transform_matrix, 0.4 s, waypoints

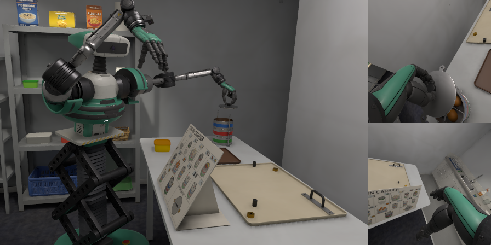R 494 -136 1275, 0 0 -100, 100 0 0, 96, tips 15 -12 123, 21 106 124, 4 106 125, -13 107 122, -28 104 102. L 344 801 1027, 1 -2 -100, -95 -31 0, 17, tips 15 -30 124, 23 -62 126, 6 -63 125, -10 -43 56, -22 -42 51. Base. Camera 1206 -971 1312, -55 81 -21, 82 57 3
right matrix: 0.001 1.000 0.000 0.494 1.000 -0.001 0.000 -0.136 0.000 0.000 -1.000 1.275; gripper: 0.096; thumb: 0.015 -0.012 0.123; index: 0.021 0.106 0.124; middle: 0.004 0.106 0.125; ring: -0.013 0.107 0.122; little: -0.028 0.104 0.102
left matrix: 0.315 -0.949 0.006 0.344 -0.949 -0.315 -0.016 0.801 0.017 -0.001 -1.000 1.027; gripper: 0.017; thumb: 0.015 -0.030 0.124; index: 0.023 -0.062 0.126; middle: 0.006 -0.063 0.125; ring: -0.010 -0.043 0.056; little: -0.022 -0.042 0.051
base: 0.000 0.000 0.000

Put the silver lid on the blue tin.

left matrix: 0.317 -0.948 0.001 0.334 -0.948 -0.317 -0.011 0.816 0.011 0.003 -1.000 1.017; gripper: 0.003; thumb: 0.017 -0.051 0.117; index: 0.022 -0.051 0.122; middle: 0.006 -0.053 0.121; ring: -0.011 -0.042 0.056; little: -0.021 -0.041 0.051
